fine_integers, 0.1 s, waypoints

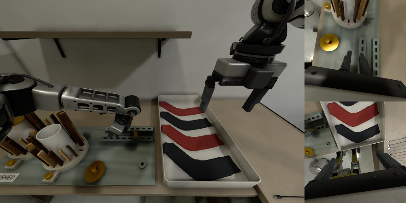R 353 -197 375, 0 0 -100, 0 -100 0, 110. L 433 198 149, 7 56 -83, 99 -13 -1, 22. Base. Camera 128 2 548, 82 2 -58, 2 -100 0
35277,-19659,37511,31405,2,9,11000,43251,19789,14888,-20088,-17685,-6133,2175,0,0,0

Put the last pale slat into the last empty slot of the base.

35276,-19667,37540,31419,4,7,11000,47377,10867,14215,-18618,-18696,-5950,2175,-12,9,0
